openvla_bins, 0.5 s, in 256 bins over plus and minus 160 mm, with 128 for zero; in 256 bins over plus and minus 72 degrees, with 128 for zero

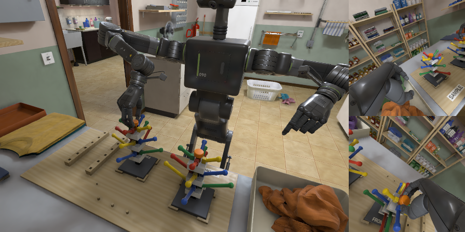R -158 21 743, -1 87 49, -45 43 -78, 22, tips 15 29 124, 23 66 125, 6 66 125, -10 43 56, -22 42 51. L 357 44 596, -43 77 47, 60 -14 78, 18, tips 15 -24 124, 16 -70 125, 6 -44 74, -10 -40 66, -22 -39 60. Base. Camera 644, 2 -86 -50

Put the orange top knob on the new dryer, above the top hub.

129 129 127 126 216 180 19 128 128 128 128 128 128 128 128 128 128 128 128 128 128 128 129 128 128 128 128 128 47 128 128 128 128 128 128 128 128 128 128 128 128 128 128 128 128 128 128
